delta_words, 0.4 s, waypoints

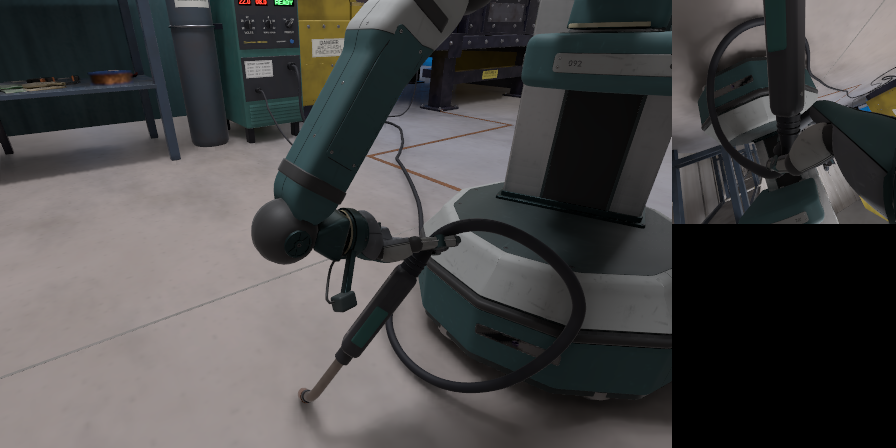R 150 268 467, 100 -6 -1, 4 59 81, 19, tips 14 26 126, 20 39 113, 7 79 122. Base. Camera 610, -1 45 89, 100 2 0

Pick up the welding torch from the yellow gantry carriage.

R up 1 near 2 tipnear 1 ccw 1 close 14t499502500i500497498m500500500 B500500500
